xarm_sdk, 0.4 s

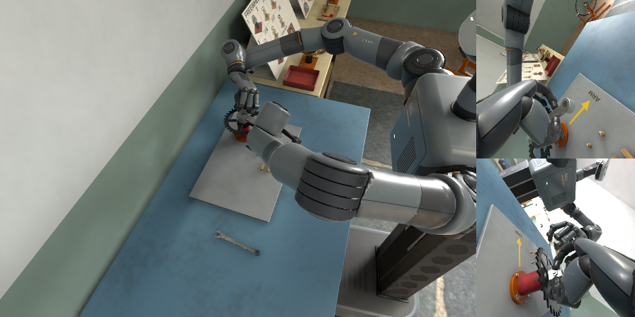R 580 -160 939, 5 65 -75, -71 55 43, 3, tips 14 30 107, 25 56 109, 6 44 68, -13 40 60. L 489 -105 939, 32 -14 -94, 19 98 -8, 4, tips 17 -31 107, 25 -59 109, 6 -45 63, -14 -43 56. Camera 403 590 1682, 16 -59 -79, -97 -23 -3
right.set_servo_cartesian([580.5, -160.0, 939.4, 150.2, 29.6, -143.6])
right.set_gripper_position(29)
right.move_thumb(14.2, 30.2, 107.5)
right.move_index(24.8, 56.0, 108.8)
right.move_middle(5.6, 43.9, 68.3)
right.move_ring(-13.3, 40.4, 60.3)
left.set_servo_cartesian([488.6, -105.2, 939.4, -175.2, 19.7, 170.5])
left.set_gripper_position(36)
left.move_thumb(17.4, -31.4, 107.3)
left.move_index(25.0, -58.6, 108.8)
left.move_middle(5.6, -45.2, 63.0)
left.move_ring(-13.6, -43.0, 56.0)

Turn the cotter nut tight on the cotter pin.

right.set_servo_cartesian([580.7, -160.0, 939.8, 194.3, 41.0, -117.3])
right.set_gripper_position(14)
right.move_thumb(15.2, 32.3, 107.7)
right.move_index(24.6, 56.8, 109.4)
left.set_servo_cartesian([489.5, -104.4, 938.2, -175.3, 19.8, 170.6])
left.set_gripper_position(0)
left.move_thumb(19.8, -40.5, 104.2)
left.move_index(24.0, -47.6, 102.8)
left.move_middle(5.6, -45.2, 62.9)
left.move_ring(-13.5, -43.1, 56.0)
